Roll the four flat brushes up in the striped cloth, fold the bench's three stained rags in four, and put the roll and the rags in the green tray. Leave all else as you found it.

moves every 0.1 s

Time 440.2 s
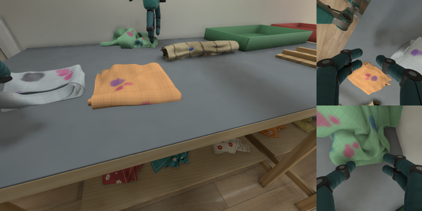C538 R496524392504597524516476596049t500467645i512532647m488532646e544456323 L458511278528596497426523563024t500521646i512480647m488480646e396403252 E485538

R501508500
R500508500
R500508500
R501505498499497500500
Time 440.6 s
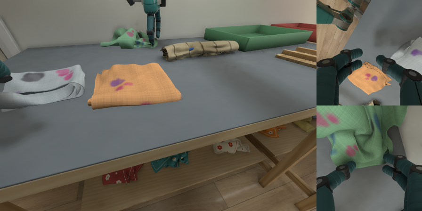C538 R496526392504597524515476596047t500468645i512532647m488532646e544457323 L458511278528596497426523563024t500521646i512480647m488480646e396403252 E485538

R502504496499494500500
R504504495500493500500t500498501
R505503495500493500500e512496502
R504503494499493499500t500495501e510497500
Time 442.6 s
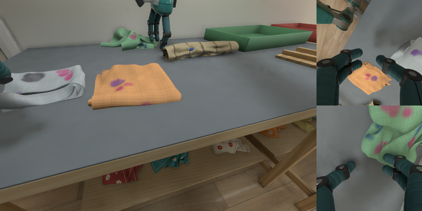C538 R500527380491598519458479588049t500466645i512533647m488532646e563454324 L458511278528596497426523563024t500521646i512480647m488480646e396403252 E485538

Rt500494501
hold
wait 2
R500500499499501500500t500495501
R499496499498502499500
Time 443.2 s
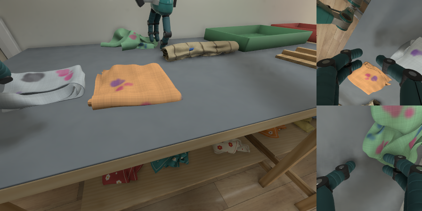C538 R501526380491598518458480589050t500465646i512533647m488532646e563454324 L458511278528596497426523563024t500521646i512480647m488480646e396403252 E485538

R497492499498502499500
R496490500498502499500t500503500i500498500m500499501
R493494500497504499500t500506499i500495499m500497500
R488498501497505499500t500504499i500498499m500499500
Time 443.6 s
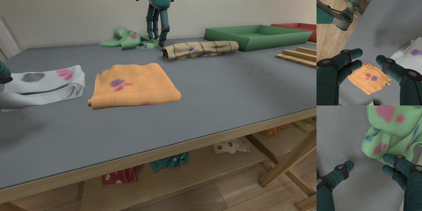C538 R499523379494599515462484591050t500464646i512531647m488531647e560453324 L458511278528596497426523563024t500521646i512480647m488480646e396403252 E485538

R486500501497505499500t500506498i500495499m500496499
R487500500497505499500t500502500i500501500m500501500
R492503500497504499500t500501500
R497506500498501499500
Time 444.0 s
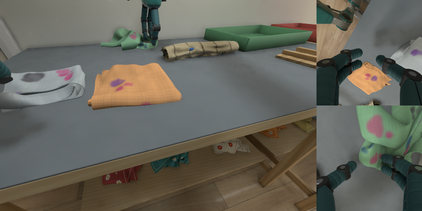C538 R494524379496599510468489594044t500468645i512529646m488530646e551455324 L458511278528596497426523563024t500521646i512480647m488480646e396403252 E485538

R500508501498500499500
R500508501498500499500i500501500
R500508501498500499500
R500507500498500499500e493501499
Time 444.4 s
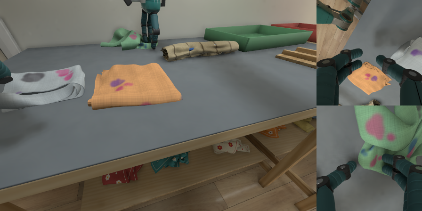C538 R494527380497600507468492594045t500468645i512530646m488531646e548457324 L458511278528596497426523563024t500521646i512480647m488480646e396403252 E485538

R500504500
hold
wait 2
Rt500505499i500496499m500496499
R500501501t500512497i500491498m500491498
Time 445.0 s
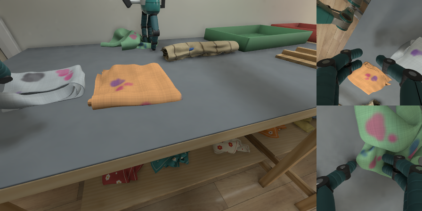C538 R494528380498600506468494595045t500468645i512530646m488530646e547457324 L458511278528596497426523563024t500521646i512480647m488480646e396403252 E485538

Rt500519495i500486497m500486497
Rt500516496i500487498m500487498
Rt500496503i500503502m500503502
Rt500488504
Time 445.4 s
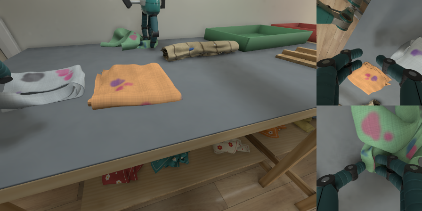C538 R494528380498600506468494595017t500485642i512518644m488518644e547457324 L458511278528596497426523563024t500521646i512480647m488480646e396403252 E485538

hold
R500500501
Ri500502500
Rt500497501
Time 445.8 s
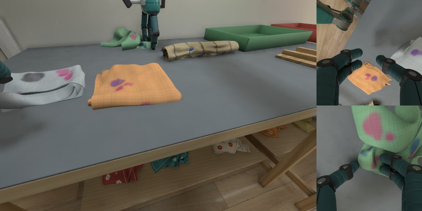C538 R494528380498600506468493595036t500473645i512526647m488526647e546457324 L458511278528596497426523563024t500521646i512480647m488480646e396403252 E485538

hold
Rt500501500i500498500m500498500
Rt500506499i500494499m500495499
R499502500t500512497i500490498m500490498
R499501501t500519494i500485496m500485496
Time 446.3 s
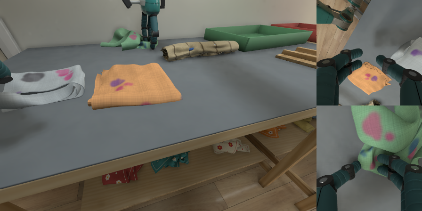C538 R493528380498600506468494595023t500480644i512520646m488520646e546457324 L458511278528596497426523563024t500521646i512480647m488480646e396403252 E485538

Rt500517494i500487496m500487496
R500500500t500506499i500493499m500494499
Rt500499502i500499501
Rt500496503i500502502m500502502
R500500501t500492503i500505502m500505502
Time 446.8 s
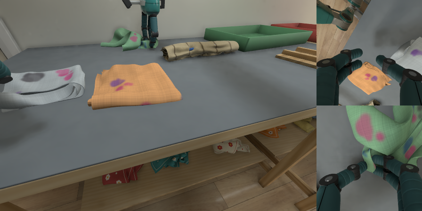C538 R493528380498600506468494595007t500488642i512513644m488513644e546458324 L458511278528596497426523563024t500521646i512480647m488480646e396403252 E485538

Rt500491503i500507502m500507502
Rt500492502i500507502
Ri500506501m500505501
Rt500499501i500502501m500502501
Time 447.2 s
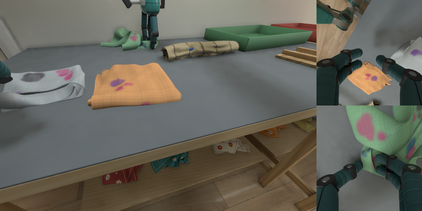C538 R493528380498600506468493595021t500480645i512519646m488519646e546458324 L458511278528596497426523563024t500521646i512480647m488480646e396403252 E485538

Rt500505499i500497500m500497500
R500501501t500511497i500491498m500492498
Rt500516494i500487496m500488496
Rt500510496i500491497m500491497
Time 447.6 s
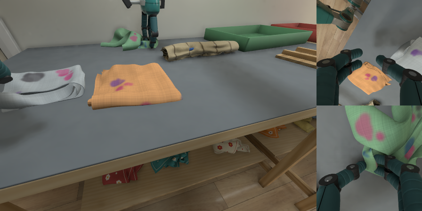C538 R493528381498600506468493595007t500489643i512513645m488513645e545458323 L458511278528596497426523563024t500521646i512480647m488480646e396403252 E485538

Rt500503499i500496499m500496499
Rt500500501i500499500m500499501
Rt500498502i500500501m500501501
Rt500503500i500497500m500497500
Rt500508497i500493498m500494498
R500501501501500500500t500514493i500489496m500489496
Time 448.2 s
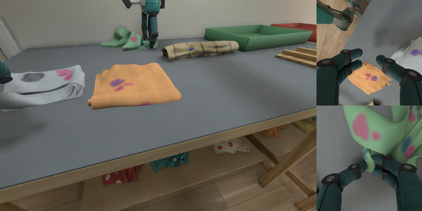C538 R493528381498600506468493595003t500490643i512511645m488511645e545458324 L458511278528596497426523563024t500521646i512480647m488480646e396403252 E485538

Ri500488496m500489496
Rt500514493i500488495m500488495
Ri500488495
Rt500515493i500488495
R499500500501500501500
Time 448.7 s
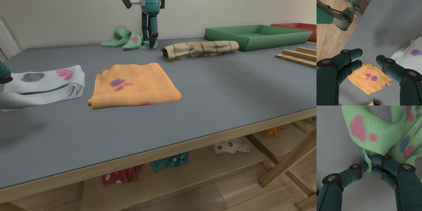C538 R493528381498600507468492594001t500492643i512509645m488510645e546458324 L458511278528596497426523563024t500521646i512480647m488480646e396403252 E485538

Ri500487495
R500501500m500487495
R500498499t500515492
R501494498
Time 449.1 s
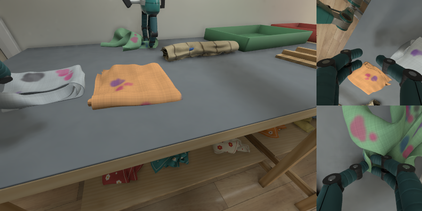C538 R493528381497600508468491594001t500492643i512509645m488509645e547457324 L458511278528596497426523563024t500521646i512480647m488480646e396403252 E485538

R501490498
R501489498
R501489497t500516492i500487494
R501489497
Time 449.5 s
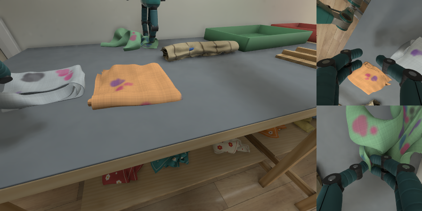C538 R494523380497600508468491594000t500492643i512509645m488509645e549455324 L458511278528596497426523563024t500521646i512480647m488480646e396403252 E485538

R501489497
R501489497
R500491498
hold
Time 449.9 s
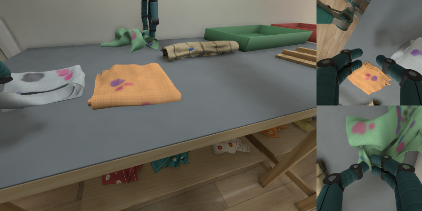C538 R494519379497600508468491594000t500492643i512509645m488509645e551452324 L458511278528596497426523563024t500521646i512480647m488480646e396403252 E485538

hold
hold
hold
R498489495503500501500
R496478490507500502500
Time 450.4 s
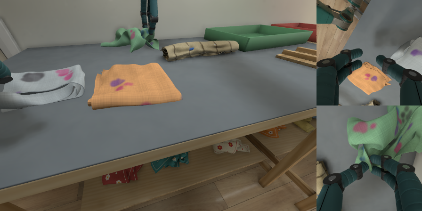C538 R493516377496599511468488594000t500492643i512509645m488509645e552451324 L458511278528596497426523563024t500521646i512480647m488480646e396403252 E485538

R496474488508500503500
R496475488508500503500i500486494e517478497
R496475489508500503500
R495475488508500503500m500486494
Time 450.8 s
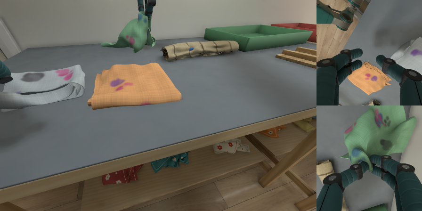C538 R491504373492597524469474592000t500492643i512509646m488510645e560442323 L458511278528596497426523563024t500521646i512480647m488480646e396403252 E485538

R495475488507500503500
R496474488507500502500
R497476484509500503500
R498476479510500504500
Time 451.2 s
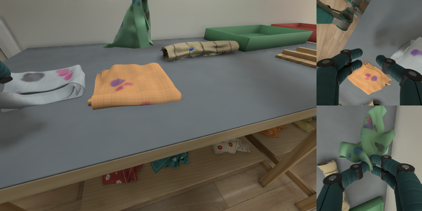C538 R489493366487592537471461587000t500492643i512509646m488510645e566435320 L458511278528596497426523563024t500521646i512480647m488480646e396403252 E485538

R500476477510500503500
R499476477510500503500
R498477477510500504500
R499479478510500504500e509484492
